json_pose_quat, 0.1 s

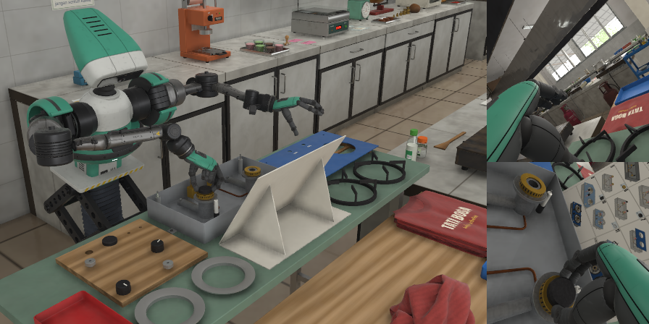R 484 47 113, -1 -1 -100, 65 76 -1, 37, tips 15 19 124, 24 71 126, 6 71 125, -10 43 56, -22 41 51. L 556 495 222, 64 30 -71, -64 -30 -71, 96, tips 15 12 123, 21 -106 124, 4 -106 125, -13 -107 122, -28 -104 102. Base. Camera 1590 -1054 872, -60 70 -40, 76 65 0
{"right": {"position": [0.484, 0.047, 0.113], "rotation": [0.002, -0.345, -0.939, 0.003], "gripper": 0.037, "thumb": [0.015, 0.019, 0.124], "index": [0.024, 0.071, 0.126], "middle": [0.006, 0.071, 0.125], "ring": [-0.010, 0.043, 0.056], "little": [-0.022, 0.041, 0.051]}, "left": {"position": [0.556, 0.495, 0.222], "rotation": [0.323, -0.781, 0.493, -0.206], "gripper": 0.096, "thumb": [0.015, 0.012, 0.123], "index": [0.021, -0.106, 0.124], "middle": [0.004, -0.106, 0.125], "ring": [-0.013, -0.107, 0.122], "little": [-0.028, -0.104, 0.102]}, "base": [0.000, 0.000, 0.000]}

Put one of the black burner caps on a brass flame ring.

{"right": {"position": [0.483, 0.047, 0.110], "gripper": 0.022, "thumb": [0.016, 0.032, 0.122], "index": [0.023, 0.062, 0.124], "middle": [0.006, 0.066, 0.123], "ring": [-0.010, 0.043, 0.055], "little": [-0.021, 0.041, 0.051]}}
